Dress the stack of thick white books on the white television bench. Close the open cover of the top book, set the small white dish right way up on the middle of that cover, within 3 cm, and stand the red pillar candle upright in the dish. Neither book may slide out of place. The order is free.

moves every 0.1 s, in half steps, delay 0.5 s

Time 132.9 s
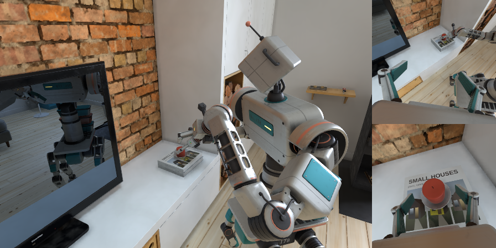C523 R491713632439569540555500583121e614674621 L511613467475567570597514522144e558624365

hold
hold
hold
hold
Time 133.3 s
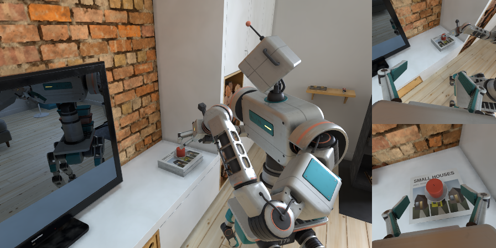C523 R498701627439569540555500583144e619673619 L511613467475567570597514522144e559624365

hold
hold
hold
hold
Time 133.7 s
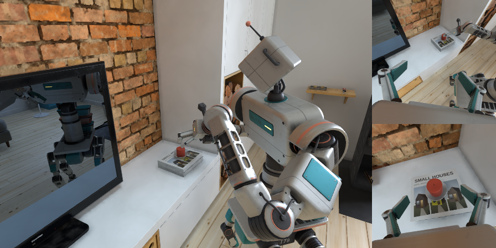C523 R499698626439569540555500583144e619673619 L511613467475567570597514522144e559624365

hold
hold
hold
hold
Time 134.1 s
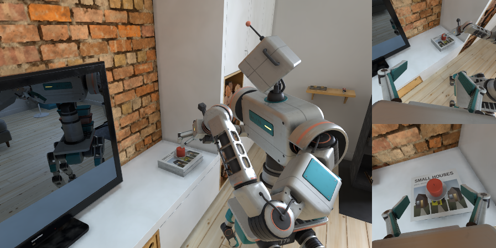C523 R499698626439569540555500583144e619673619 L511613467475567570597514522144e559624365

hold
hold
hold
hold
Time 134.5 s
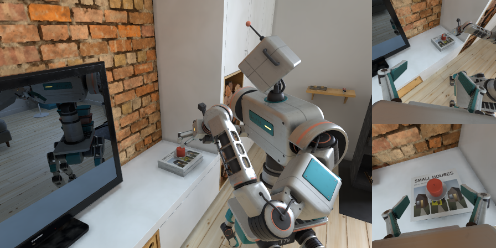C523 R499698626439569540555500583144e619673619 L511613467475567570597514522144e559624365

done
